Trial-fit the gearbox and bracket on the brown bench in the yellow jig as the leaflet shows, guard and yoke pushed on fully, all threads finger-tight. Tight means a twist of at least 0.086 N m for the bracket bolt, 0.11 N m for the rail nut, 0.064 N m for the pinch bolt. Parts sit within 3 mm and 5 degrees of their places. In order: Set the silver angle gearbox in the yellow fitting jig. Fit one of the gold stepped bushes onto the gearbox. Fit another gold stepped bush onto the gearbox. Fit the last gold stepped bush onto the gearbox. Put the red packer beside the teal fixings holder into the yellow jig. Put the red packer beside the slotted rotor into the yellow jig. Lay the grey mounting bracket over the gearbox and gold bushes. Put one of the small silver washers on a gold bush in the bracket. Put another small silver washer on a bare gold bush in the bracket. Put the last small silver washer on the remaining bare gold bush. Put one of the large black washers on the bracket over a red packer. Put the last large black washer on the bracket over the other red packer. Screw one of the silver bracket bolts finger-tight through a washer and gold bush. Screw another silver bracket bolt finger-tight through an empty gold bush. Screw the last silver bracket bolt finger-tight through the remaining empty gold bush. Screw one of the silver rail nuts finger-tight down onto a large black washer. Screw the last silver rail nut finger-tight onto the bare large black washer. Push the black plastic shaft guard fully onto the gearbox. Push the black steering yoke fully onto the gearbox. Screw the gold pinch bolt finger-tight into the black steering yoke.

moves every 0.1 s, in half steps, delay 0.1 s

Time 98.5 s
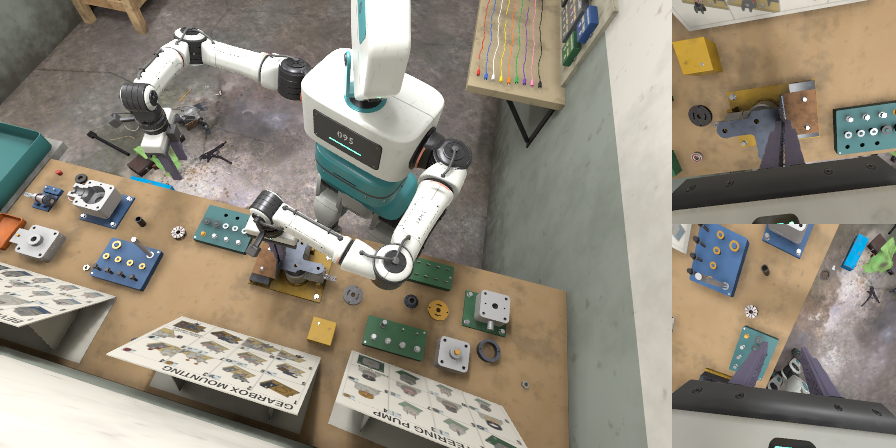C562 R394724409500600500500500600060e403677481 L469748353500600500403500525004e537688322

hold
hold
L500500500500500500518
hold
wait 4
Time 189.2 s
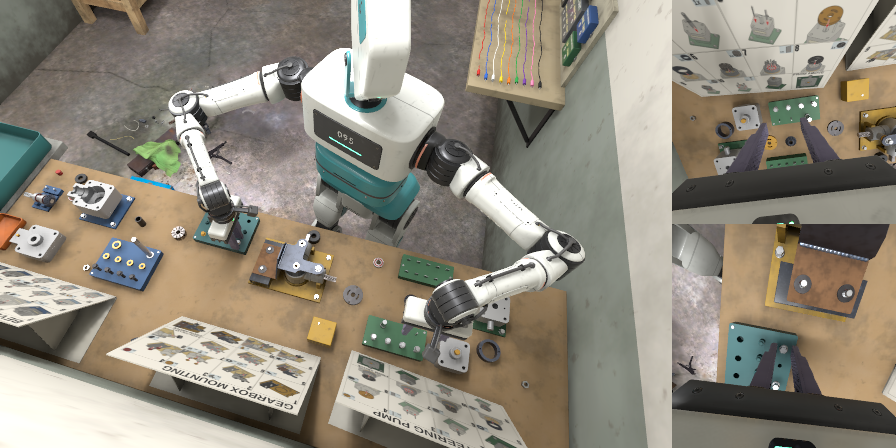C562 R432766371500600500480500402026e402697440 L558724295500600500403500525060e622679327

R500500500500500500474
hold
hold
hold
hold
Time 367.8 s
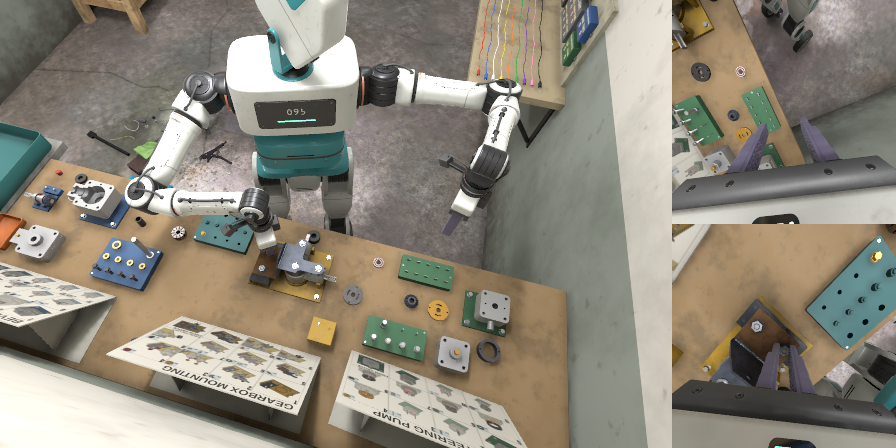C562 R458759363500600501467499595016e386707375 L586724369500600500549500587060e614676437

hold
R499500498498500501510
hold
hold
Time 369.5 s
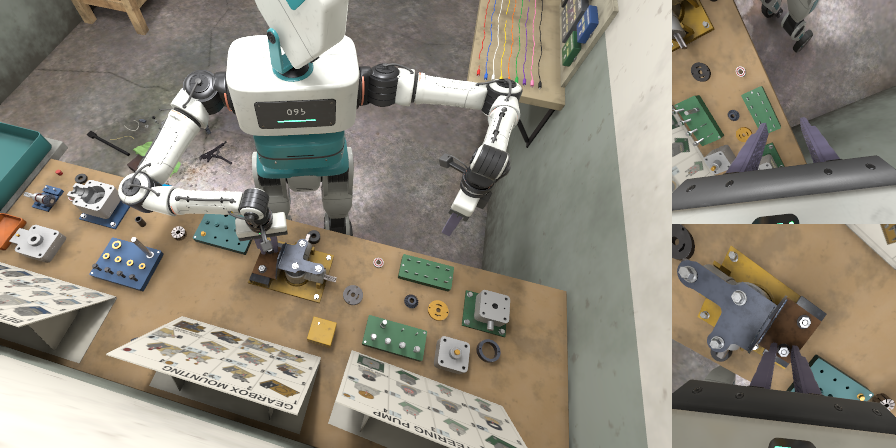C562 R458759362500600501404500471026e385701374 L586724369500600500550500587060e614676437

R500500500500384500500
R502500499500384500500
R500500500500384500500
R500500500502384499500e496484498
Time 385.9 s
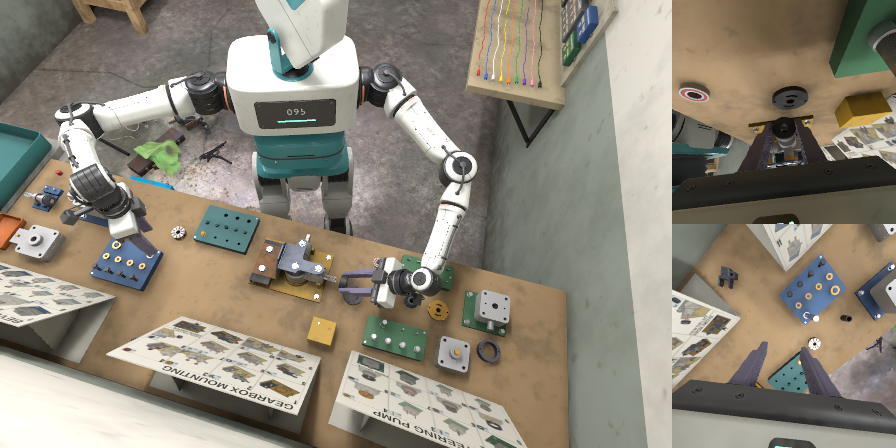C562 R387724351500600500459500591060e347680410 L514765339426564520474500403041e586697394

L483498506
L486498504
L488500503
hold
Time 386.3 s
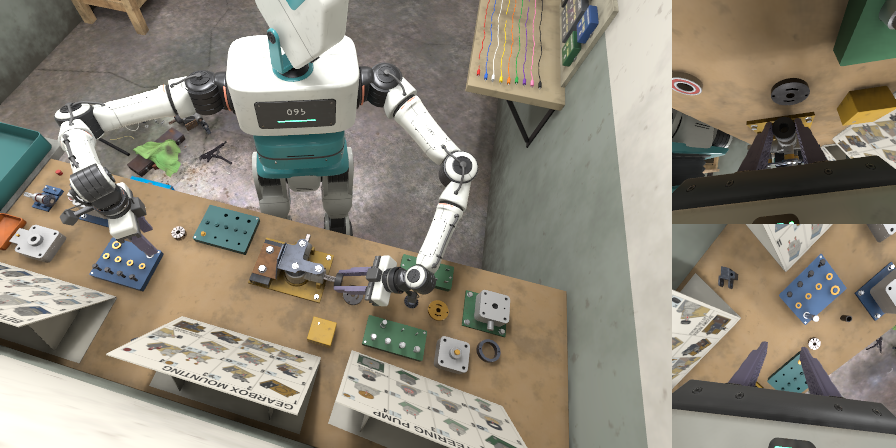C562 R387724351500600500459500591060e347680410 L510764341426564520474500403041e586697394

hold
L500500500
hold
L498500501
L492500503e498494497
L486500504e498492497
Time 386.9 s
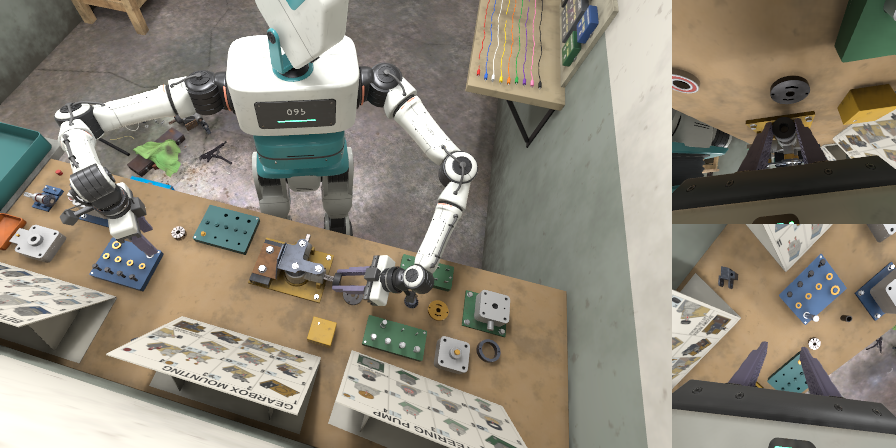C562 R387724351500600500459500591060e347680410 L509764341426564520474500403041e586697394

L480500506
L475500506
L475500506
L480500506
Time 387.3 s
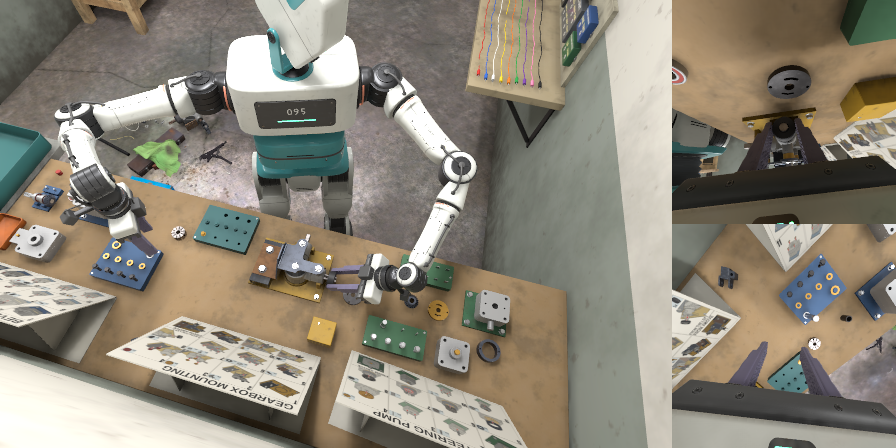C562 R387724351500600500459500591060e347680410 L505764342426564520474500403041e585697393

L486500504
L489500502
hold
hold
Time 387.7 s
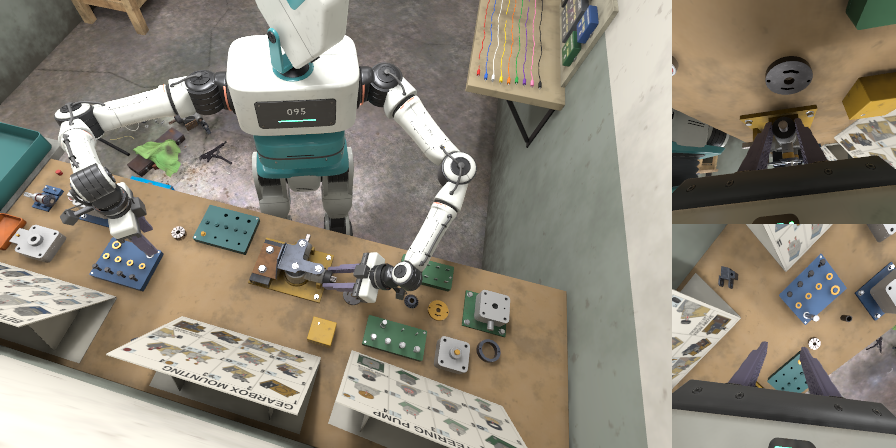C562 R387724351500600500459500591060e347680410 L502764343426564520474500403041e585697393

hold
L494500502500500500513
hold
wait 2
L498500501
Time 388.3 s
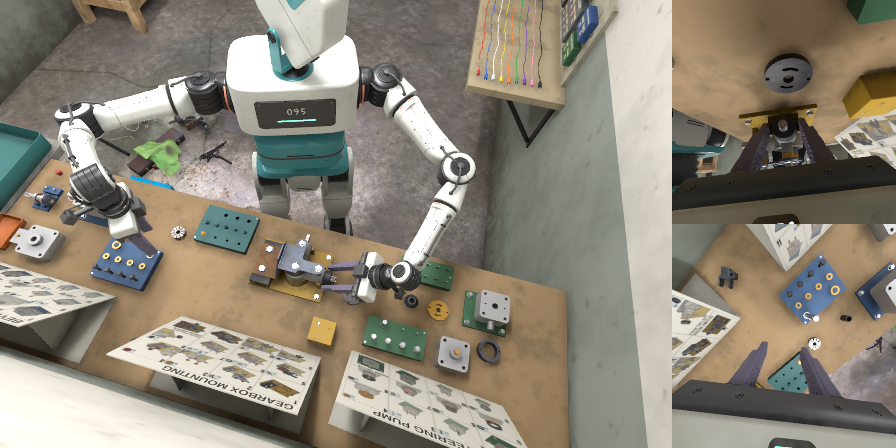C562 R386724351500600500459500591060e347680410 L501764343426564520474500403054e584697392

hold
hold
hold
R497502492497492499474 L510492496
R494504483494480499500 L520482494
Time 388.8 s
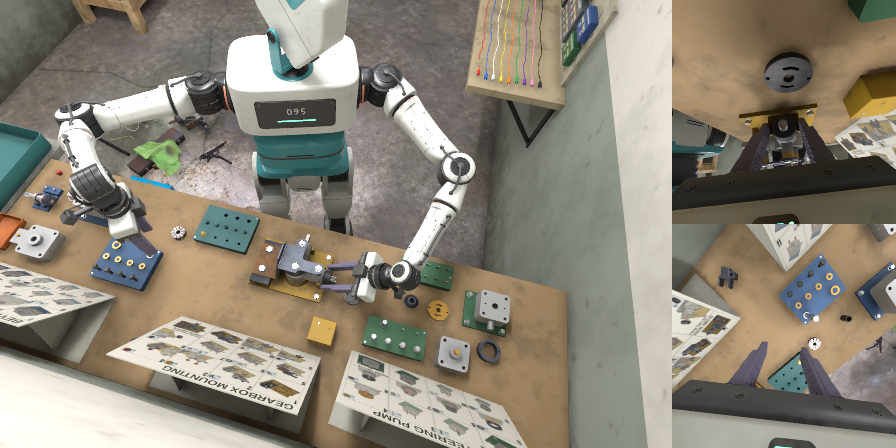C562 R386724351500600500459500591060e347680410 L502764343426564520474500403054e584697393

R487508468489464498500 L532462491
R481510455483448496500 L540442489
R476512444480436498500 L530420491
R476514439478430502500 L515406498e516450506
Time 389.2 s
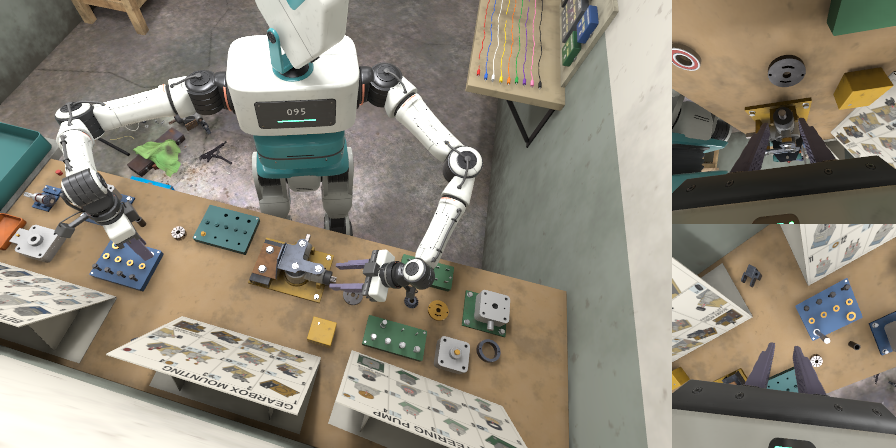C562 R383726343504600491433509573034e346680411 L509754341426564519475500403054e587693394

R475514438474428504500 L507400500502500499500e512446504
R474512436474428507500e496504509 L512404504501500497500e513450509
R474512436473430510500 L529426512498500489500
R477512437473430513500 L552452519497500483506
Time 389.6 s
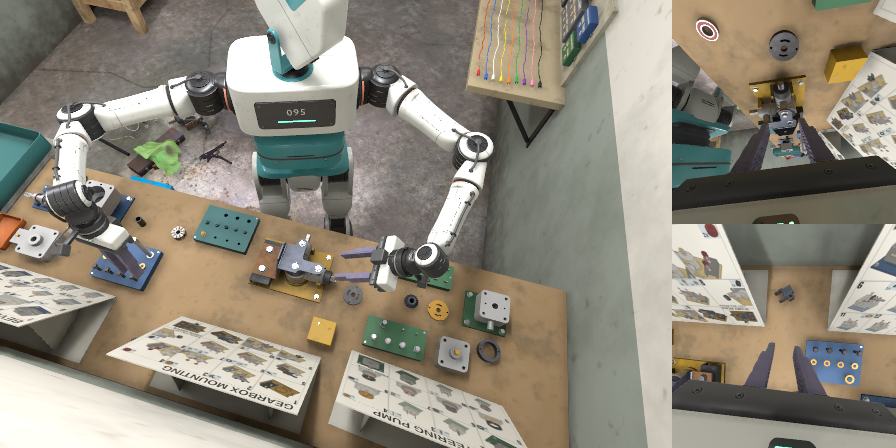C562 R378729329509597477405515526034e346682413 L512733341427566519475500403054e591682396

R475514438472432515500 L576478530495502477500
R476510435472436515500 L592490537492502472500
R476508432478452514500 L601494540491500468500
R478508431485468510500 L603494539493500467500e534470554
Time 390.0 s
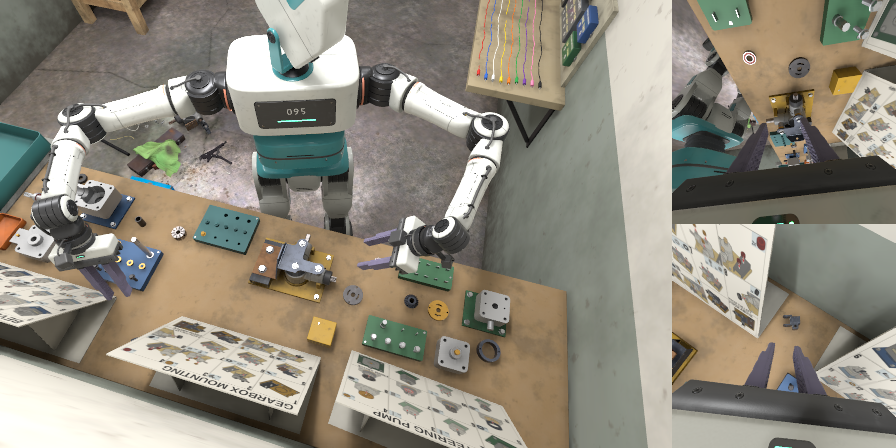C562 R372731315514592463403505476034e346683412 L529729348441580515475500403060e598675405

R483522442492484505500 L603494539493500467500e531470556
R488540458 L603494539493502467500
R492552477499500503500 L604492541493502467500
R496558490e502508496 L606492540493500467500
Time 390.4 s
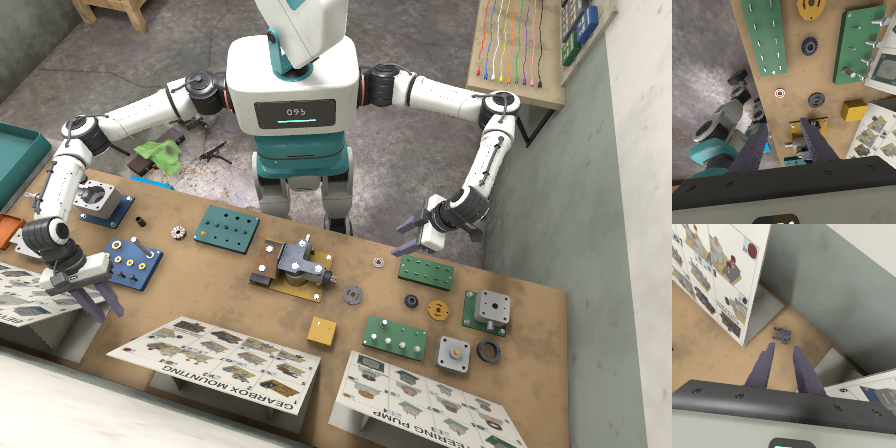C562 R369737304515591460406501466034e350685405 L552727357463592510475500403060e606669417

R501560497e499508503 L604490538492500465500
R500558500e499512503 L602490537493502467500
R500560500e501516502 L593490536492502469500
R500558500e501514502 L584492532495500473500
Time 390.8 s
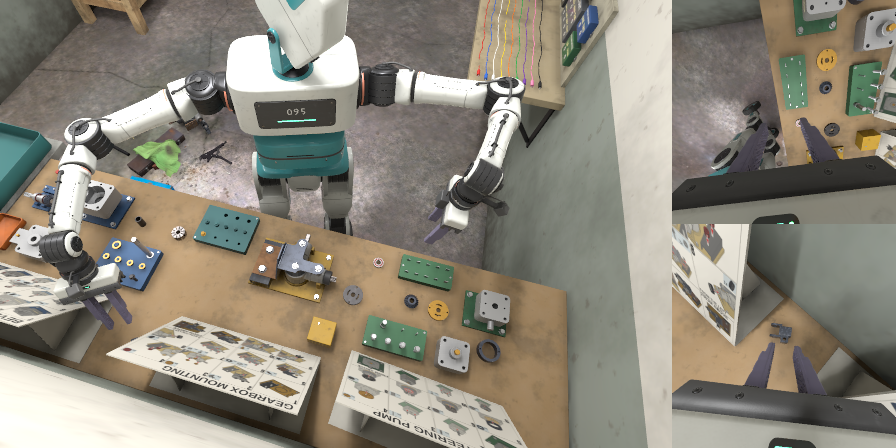C562 R369751303514591461406500466034e350688404 L574725365487599503475500403060e611669430

R500548500 L562494523497500481500
R500534500 L536498513499500487500
R500520500 L515498505
R498510501
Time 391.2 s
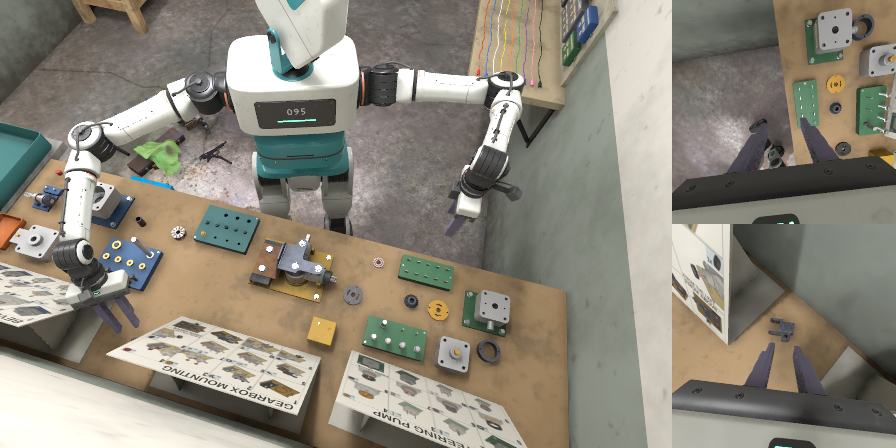C562 R369760303514591460406500466034e350691404 L586724369500600500475500403060e613671437

L500500500
R500500500
hold
L500500500
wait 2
R501508494
R501518490
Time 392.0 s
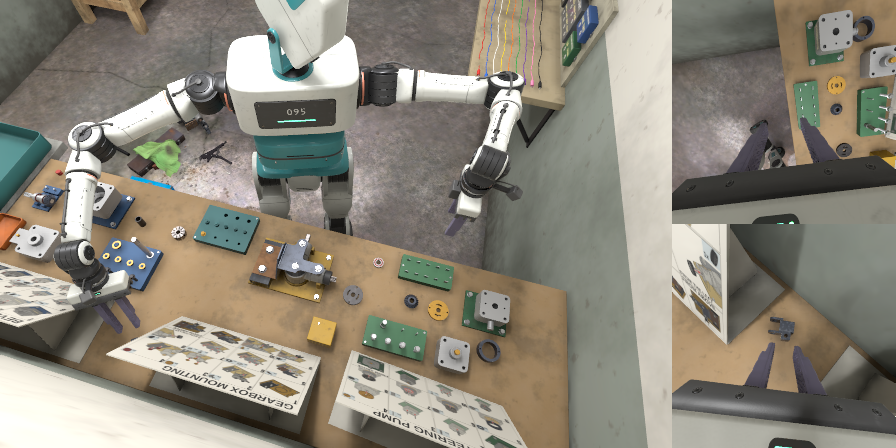C562 R369761303514591460406500466034e351691404 L586724369500600501475501403060e613671437

R503528486499498498500
R504534483
R505534482
R508530486
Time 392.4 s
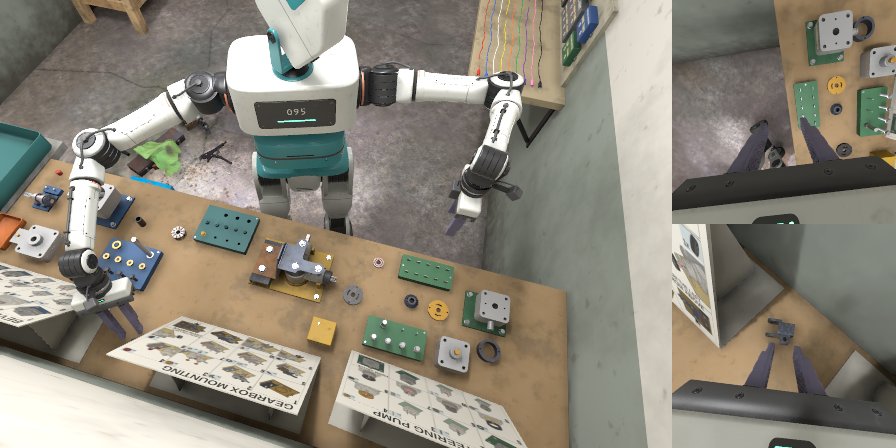C562 R369767300515590460406501465034e353693401 L586724369500600501475501403060e613671437

R505524490
R502518492
R500510496
hold
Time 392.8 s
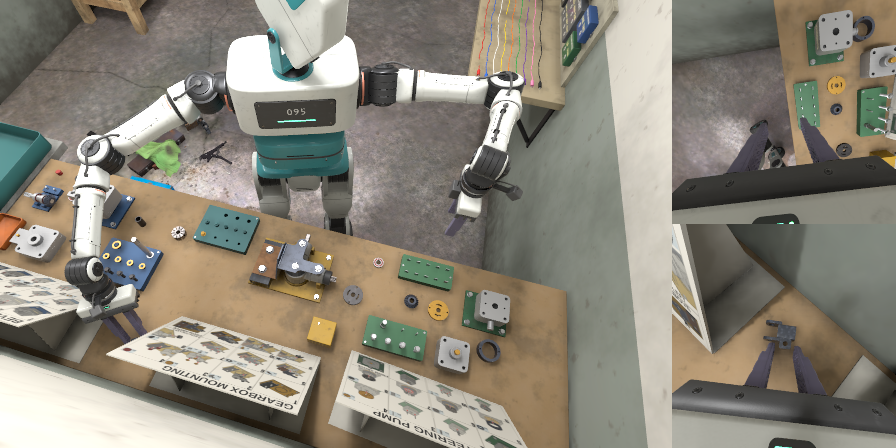C562 R370772298515590460406500465034e355696398 L586724369500600501475501403060e613671437

hold
R500500500500500500466
R500500500
hold
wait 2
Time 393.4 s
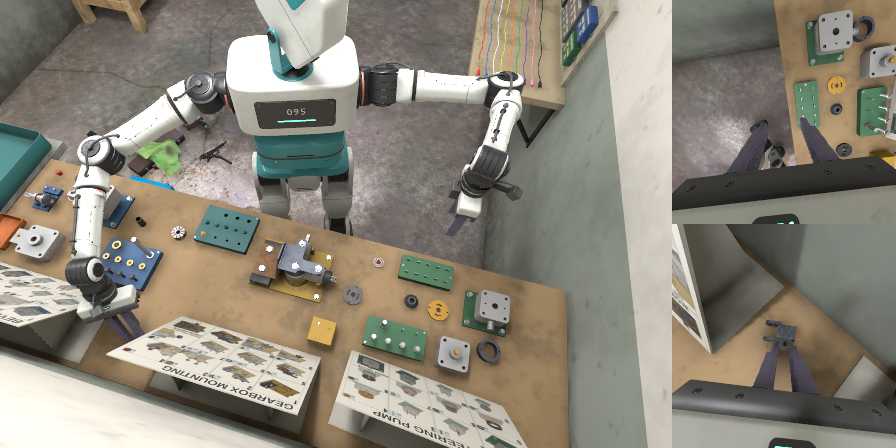C562 R370772298515590460406500465019e355696398 L586724369500600501475501403060e613671437

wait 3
R500488500
R500470500
R499442498
R500418500
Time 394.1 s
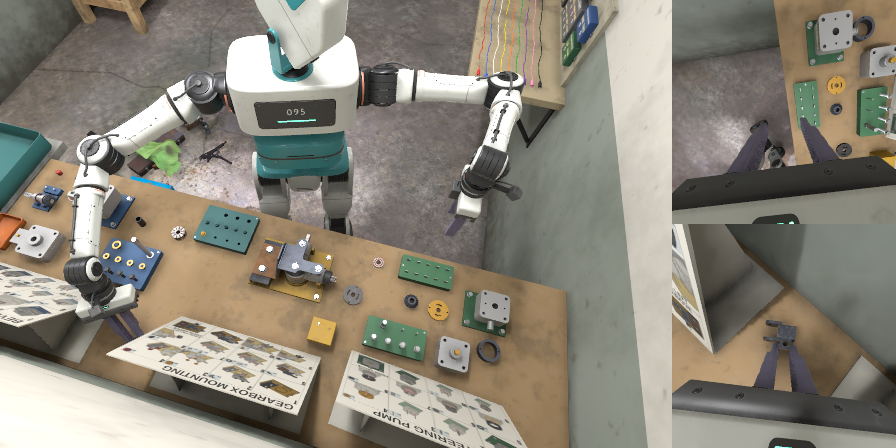C562 R370770298515591460406500465020e355695398 L586724369500600501475501403060e613671437

R501402502
R500394500e494464502
R500392500e496460498
R500396504
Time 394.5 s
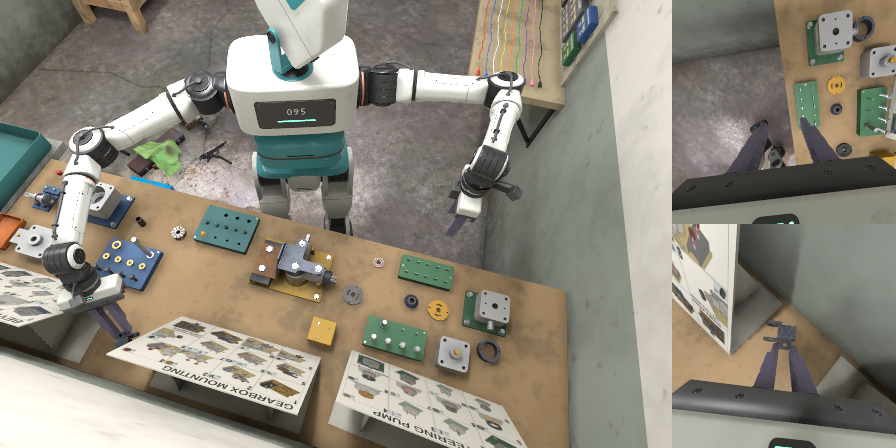C562 R370750298515591460406500465020e353689399 L586724369500600501475501403060e613671437

R505414523
R512434542
R523464566500498500500
R535486585500496500500
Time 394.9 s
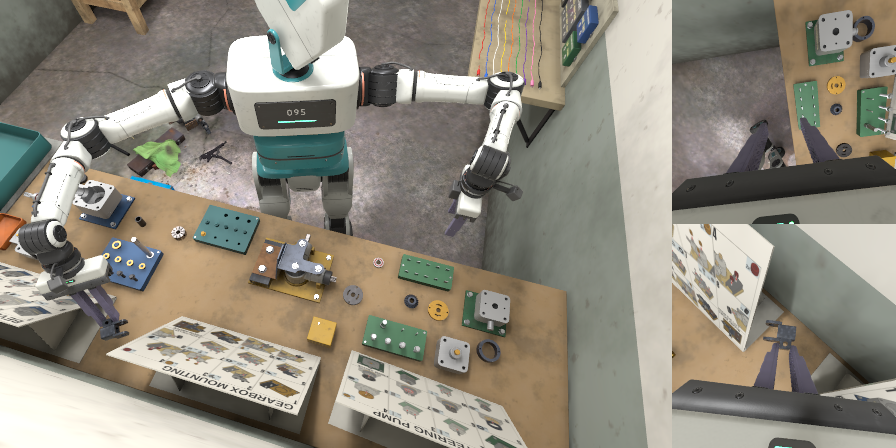C562 R371731302515590460406500465020e351683403 L586724369500600501475501403060e613671437

R553498587502492499500
R568500582502486499500
R579500573501482497500
R584500570501482497500
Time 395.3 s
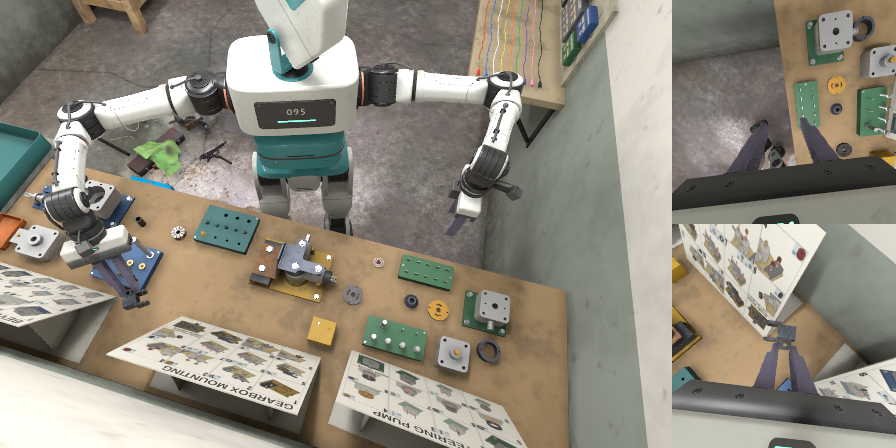C562 R382729320516591461408499460020e345683416 L586724369500600501475501403060e613671437

R586500569501482497500
R584504565501480497500
R572518554501484497500
R552534541499488498500
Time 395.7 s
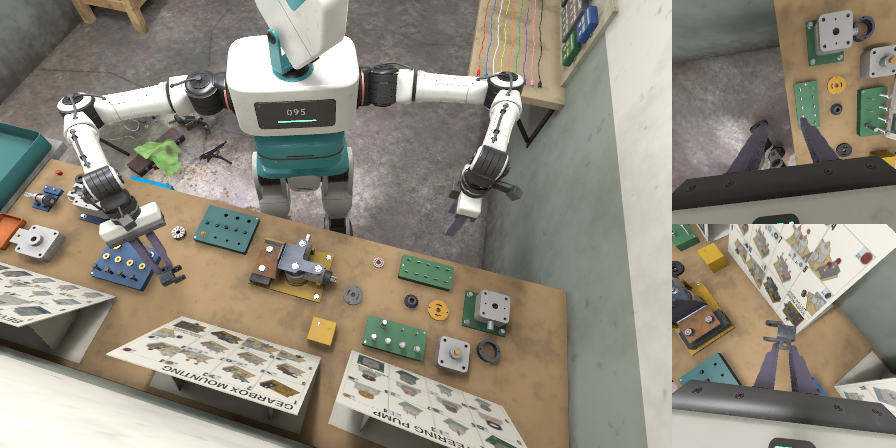C562 R400729335522590464415500448020e343682421 L586724369500600501475501403060e613671437

R529550524
R515556512502496499500
R505560504
R502560499
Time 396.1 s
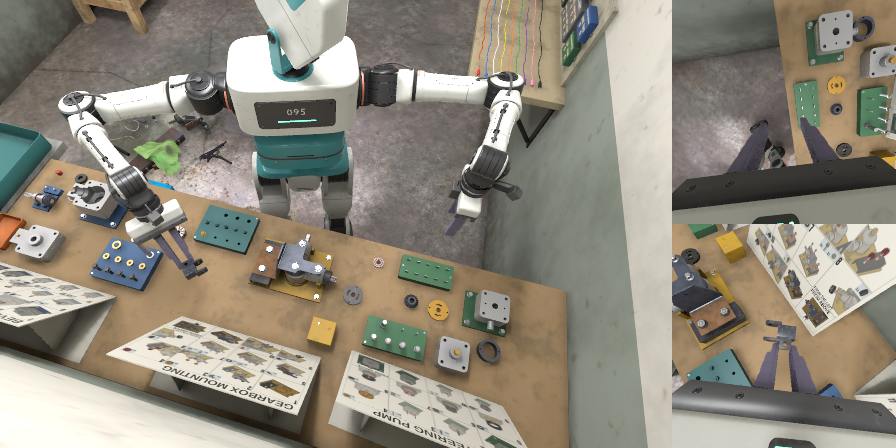C562 R408740341525590465418501443020e343683422 L586724369500600501475501403060e613671437

R500560500
R500558500
R501558502
R501556502
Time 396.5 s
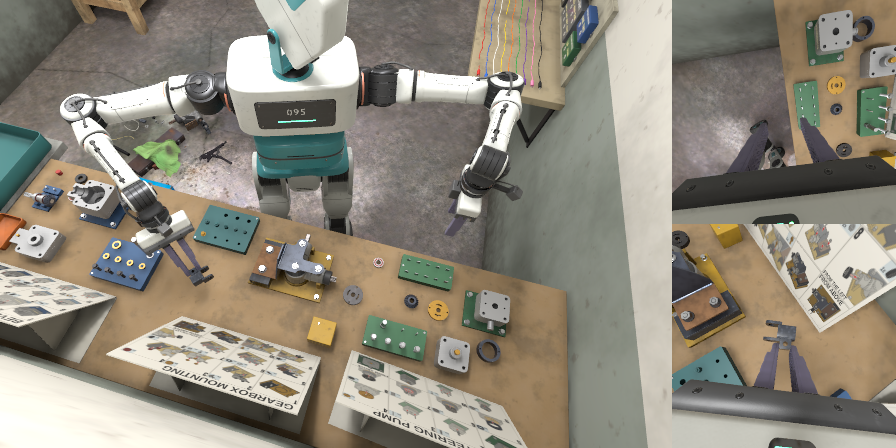C562 R408753341525590466418501443020e343685422 L586724369500600501475501403060e613671437

R500546500
R499532498
R500516500
R500506500
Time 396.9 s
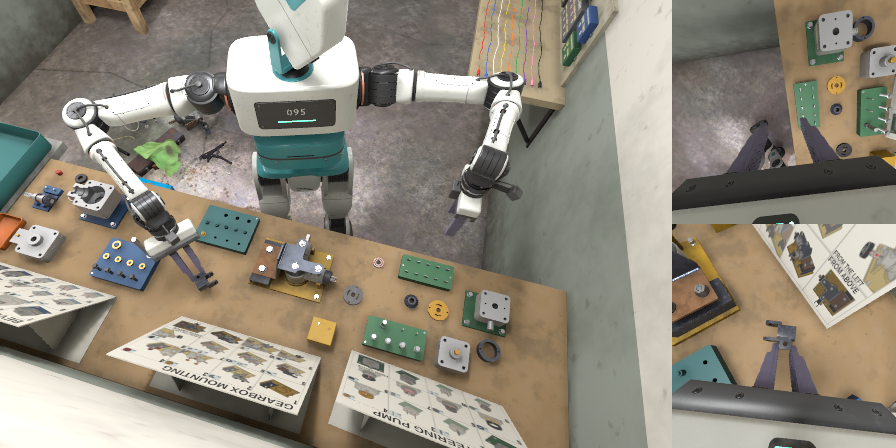C562 R408764341525591466418501443020e343687421 L586724369500600501475501403060e613671437

R501502502
hold
hold
hold
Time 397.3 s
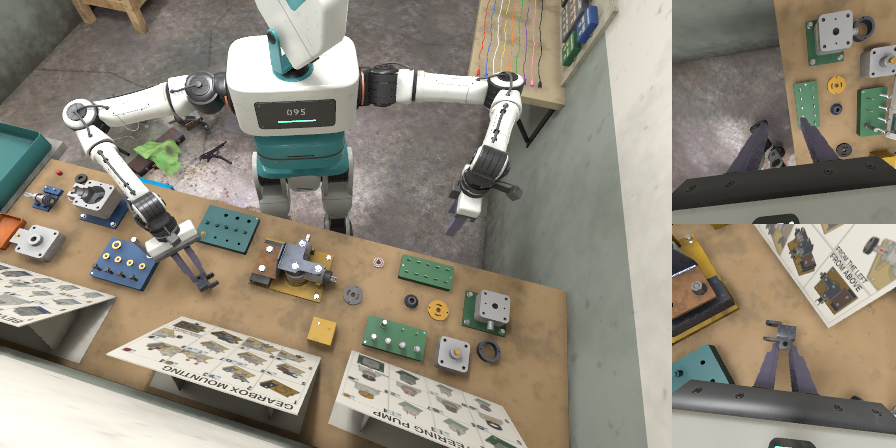C562 R408765341525590466418501443020e343687420 L586724369500600501475501403060e613671437

hold
R500510500497500499500
R498520501
R498526501e501498494
R500524500
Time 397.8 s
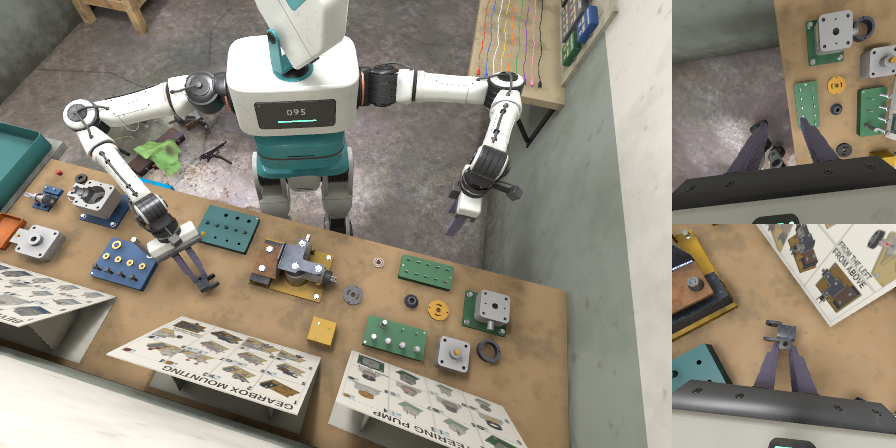C562 R408768342525590465418500443020e343688421 L586724369500600501475501403060e613671437

R502518499
R498516501
R498508501
hold
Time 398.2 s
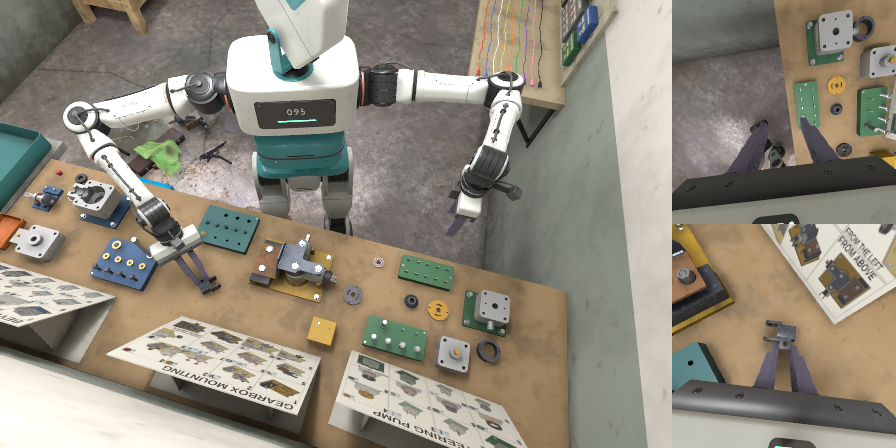C562 R408772341525590465418500443020e344688419 L586724369500600501475501403060e613671437

hold
R500500500
R500500500500500500512
hold
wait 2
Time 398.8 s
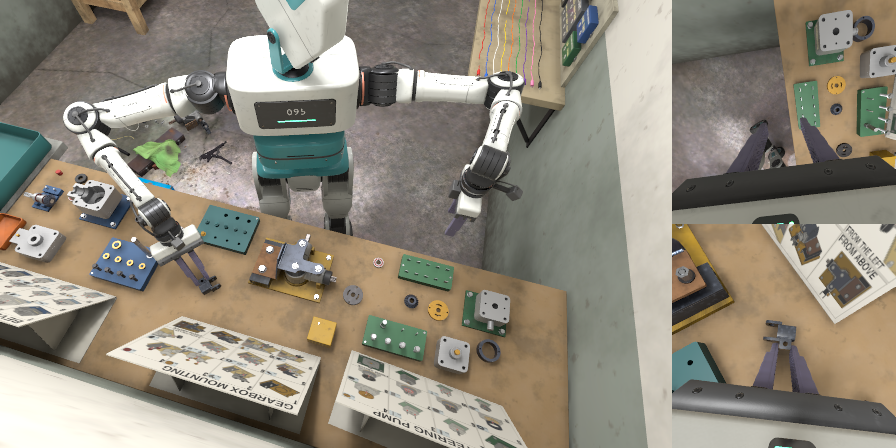C562 R408772342525590465418500443031e344688419 L586724369500600501475501403060e613671437

hold
hold
R498490504
R494476509
R488450515
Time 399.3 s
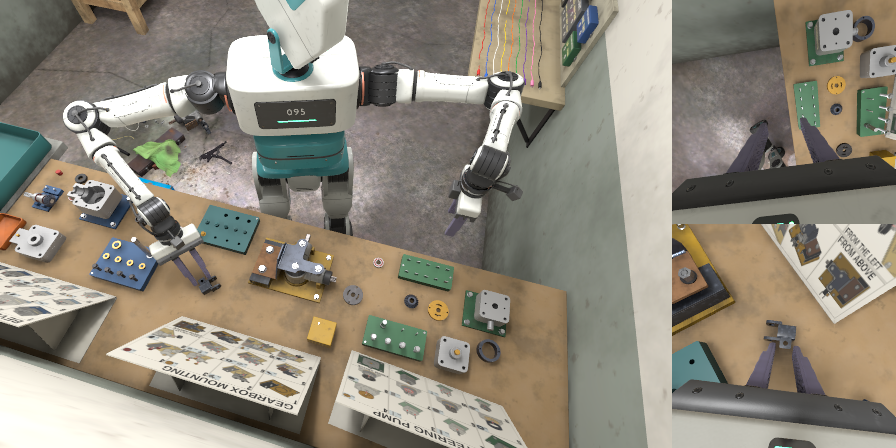C562 R407771342525590465418500443032e344688420 L586724369500600501475501403060e613671437

R487428520
R491412515
R495402508
R498398501
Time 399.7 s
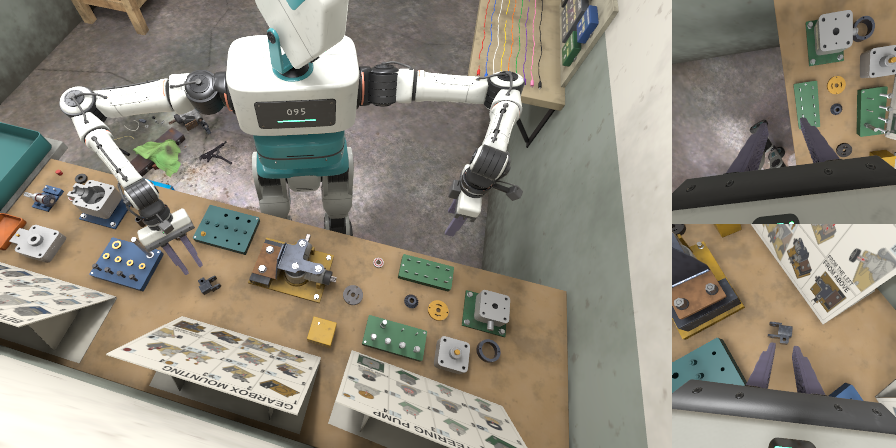C562 R405754345525590464418500443032e342684427 L586724370500600501475501403060e613671437

R502402499504504500500
R505422497510516496500
R508444495516530495518
R515470490523548492500
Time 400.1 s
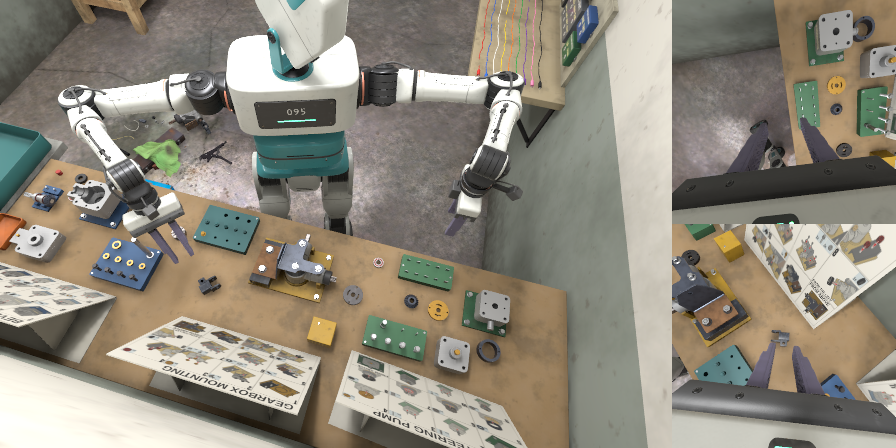C562 R405735345524591466414504450032e342682426 L586724369500600501475501403060e613671437

R519488488530564491500
R520498487532574491500e526500422
R523502488532578494500e532498423
R523502488529580498500e536498425
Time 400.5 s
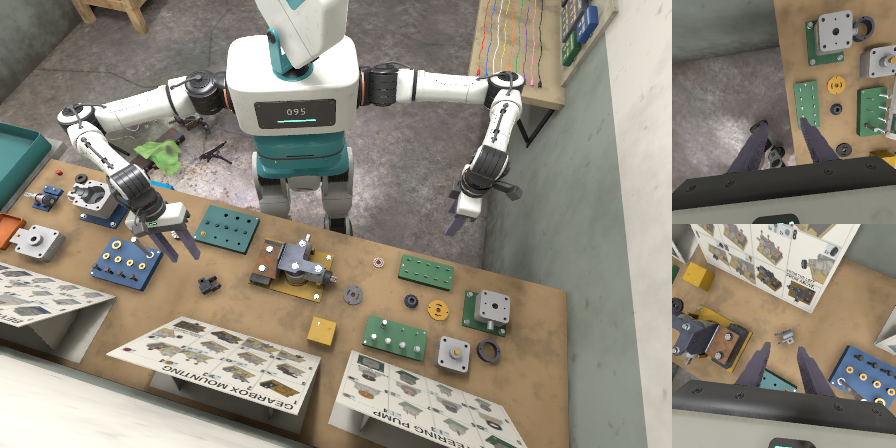C562 R410732343516596478401516499050e346683412 L586724369500600501475501403060e613671437

R523504488529582501500e541498427
R522502486525582503500e543496433
R521506489522578505500e543496440
R518518491518566505500
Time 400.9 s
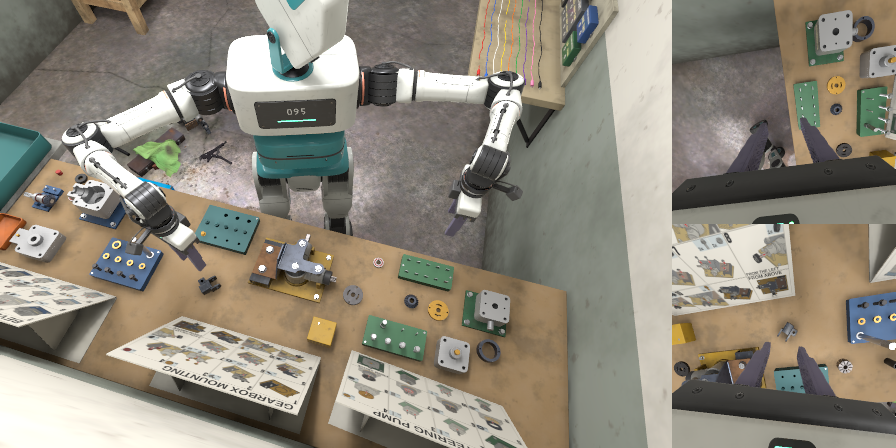C562 R415733340505600492419509558050e355682396 L586724369500600501475501403060e613671437

R513532494513550506500
R507548496508530505500
R503556498501514502500
R503562501
